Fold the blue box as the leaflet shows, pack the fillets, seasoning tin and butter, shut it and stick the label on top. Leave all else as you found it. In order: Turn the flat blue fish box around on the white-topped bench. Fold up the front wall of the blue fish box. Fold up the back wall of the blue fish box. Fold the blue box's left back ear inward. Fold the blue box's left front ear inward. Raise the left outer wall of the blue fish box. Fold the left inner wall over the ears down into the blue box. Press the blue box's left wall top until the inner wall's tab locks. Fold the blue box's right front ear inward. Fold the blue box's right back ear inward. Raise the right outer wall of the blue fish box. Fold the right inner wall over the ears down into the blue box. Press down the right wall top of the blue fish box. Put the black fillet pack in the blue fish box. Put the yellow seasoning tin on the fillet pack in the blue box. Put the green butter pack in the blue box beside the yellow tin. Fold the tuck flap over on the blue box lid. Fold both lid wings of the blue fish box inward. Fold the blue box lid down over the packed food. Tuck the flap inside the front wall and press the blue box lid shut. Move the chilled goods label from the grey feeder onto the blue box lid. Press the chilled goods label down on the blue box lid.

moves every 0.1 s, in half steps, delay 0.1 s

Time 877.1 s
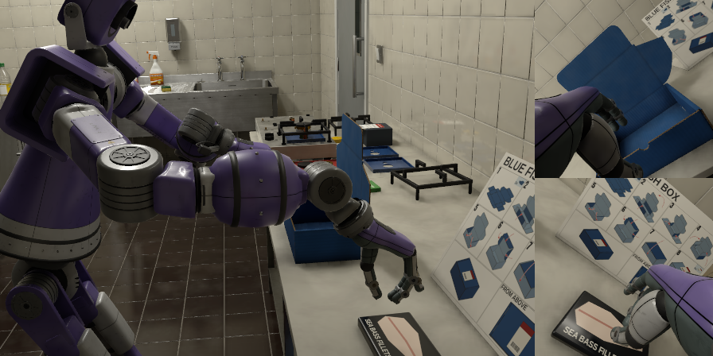C516 R545613465501600499599499512032t515530625i521604625m504551625r488552622e447558451 L496601580530595510405531491060t515490624i521416625m504416625r487415622e446591643

Rt500505500
R502504499t500487500i500476502m500518500r500519500
R503514498t500480500i500476501m500525501r500526501
R507524496t500475499i500485499m500527500r500528500
R508526494t500479499i500505498m500522500r500524499
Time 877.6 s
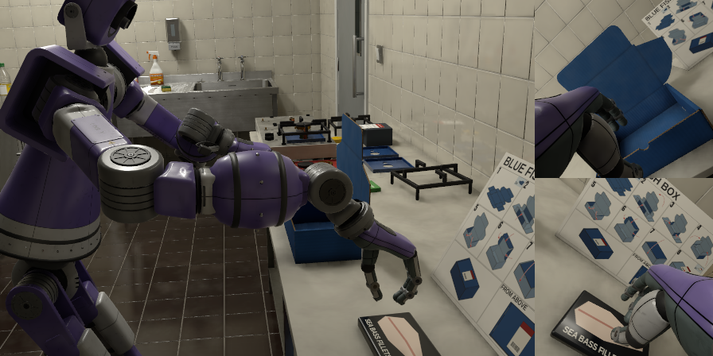C516 R545614464501600499599499512035t515525625i521585627m504564626r487565623e448559451 L496601580530595510405531491060t515490624i521416625m504416625r487415622e446591643

R510526493t500481499i500515499m500522499r500517500
R509526492t500481500i500518500m500522499r500519499
R507526493t500482498i500517498m500522499r500518499
R508526494t500482495i500516495m500520496r500519496
R510526493t499484493i500515492m500517494r500516495
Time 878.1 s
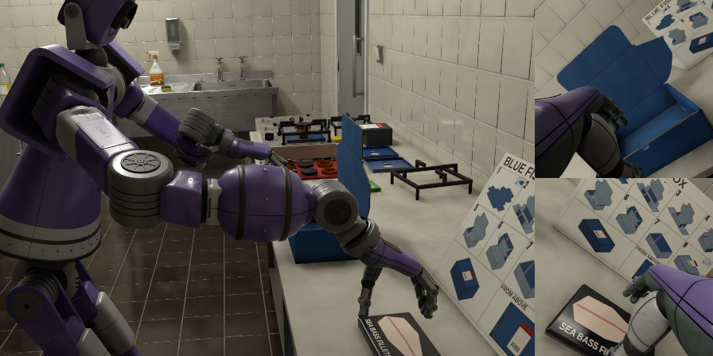C516 R547621463501600500599499512093t515493624i521602625m504600625r487598622e450562454 L496601580530595510405531491060t515490624i521416625m504416625r487415622e446591643

R510526493t500488494i500511494r500513494
R507530493i500509495
R505538497i500505496
R502544499502500499500i500505496r500502499
R500546500i500504496r500501500
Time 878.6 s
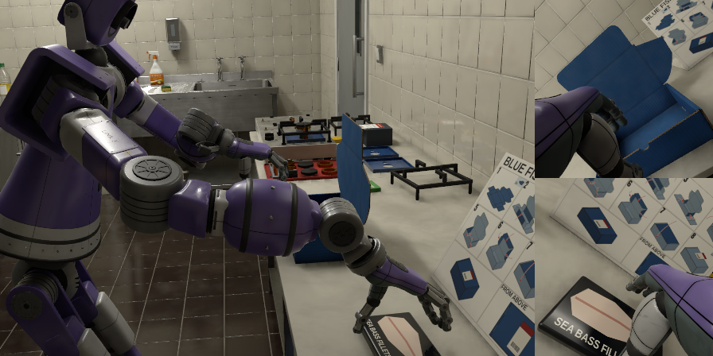C516 R549629461501600500599499512096t515477617i521612621m504617619r487617615e453566458 L496601580530595510405531491060t515490624i521416625m504416625r487415622e446591643

R500542500500500500500
R501524502
R500508500
hold
hold
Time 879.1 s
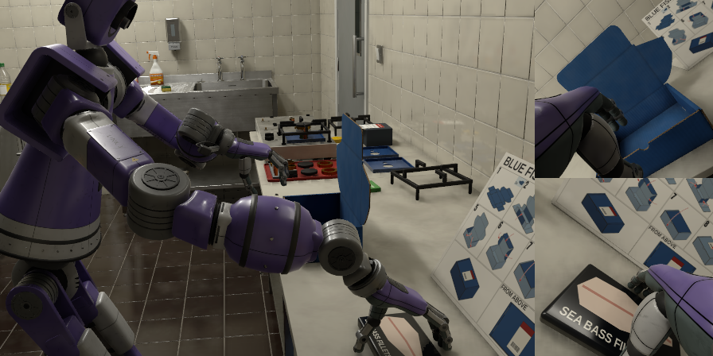C516 R550637461501600500599499512096t515477617i521616618m504617619r487618615e454569461 L496601580530595510405531491060t515490624i521416625m504416625r487415622e446591643

hold
hold
hold
R502498499
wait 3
Rt500504502i500498502m500496503r500495503
Rt500505503i500497503m500495504r500494503
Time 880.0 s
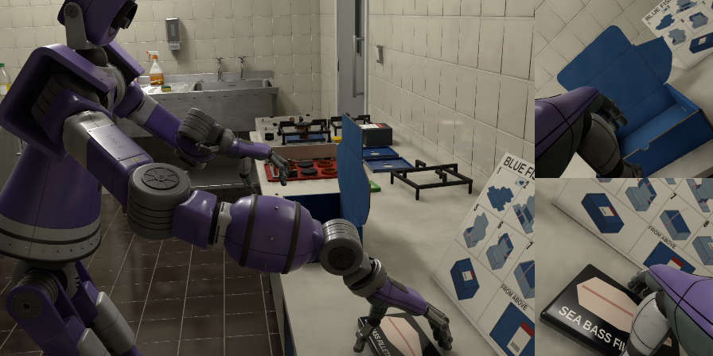C516 R550637461501600500599499512096t515477617i521616618m504617619r487618615e454569461 L496601580530595510405531491060t515490624i521416625m504416625r487415622e446591643

Ri500496503m500494503r500494503
Ri500494504m500493503r500495503
Ri500493504m500493503
Rt500502501i500492504m500495502r500496502
Rt500505503i500492503m500495501r500495502
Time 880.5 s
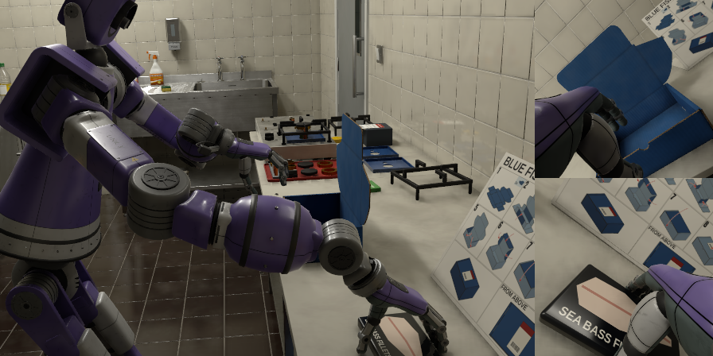C516 R550637461501600500599499512096t515482620i521609623m504608625r487610620e454569461 L496601580530595510405531491060t515490624i521416625m504416625r487415622e446591643

Ri500498501m500495501r500495501
Rt500505502m500495500
Rt500502500m500495500r500495500
Rm500495500r500495500
Rm500494500r500495500
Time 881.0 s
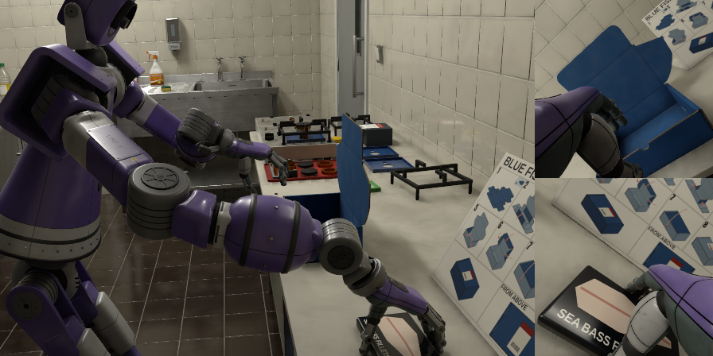C516 R550637461501600500599499512096t515486622i521607624m504602625r488602621e454569461 L496601580530595510405531491060t515490624i521416625m504416625r487415622e446591643

Rt500499499r500494500
Rm500494500r500500501
Rt500503501i500497501m500499501r500499500
Rt500509503i500494502m500497501r500498500
Rt500514504i500492503m500496501r500499500
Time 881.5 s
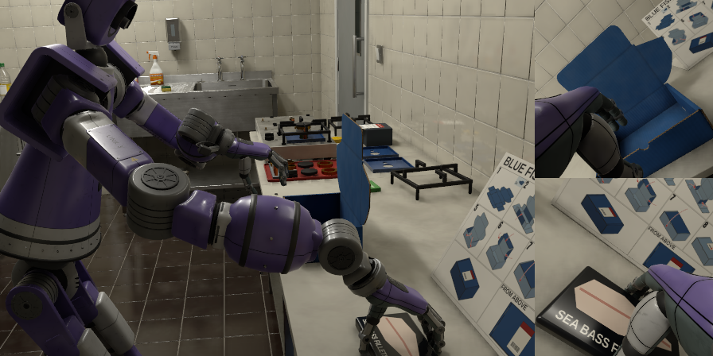C516 R550637461501600500599499512096t515486621i521605624m504599625r487599622e454569461 L496601580530595510405531491060t515490624i521416625m504416625r487415622e446591643

Rt500514503i500493502m500495500r500497500
Rt500513503i500492502m500493500
Rm500494500
Rr500496501
Rt499514503
hold
R500502500
R500492500i500493502m500496500r500498500
R500476500
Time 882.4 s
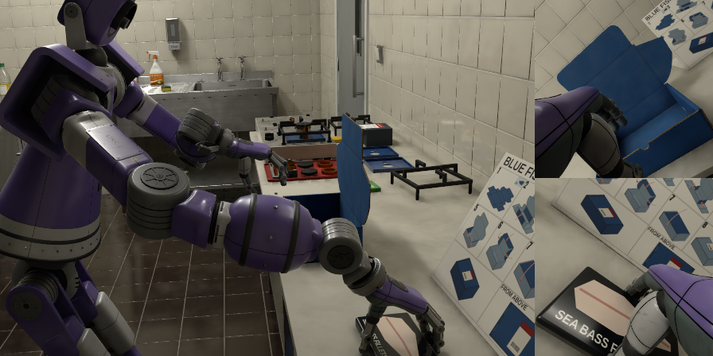C516 R550636461501600500599499512096t515486622i521603625m504598625r487598622e454569461 L496601580530595510405531491060t515490624i521416625m504416625r487415622e446591643

R502450499
R503422501
R501398502e491454472
R494396513e487452470 L499498506500502500500
R477426549 L499494520498504501500
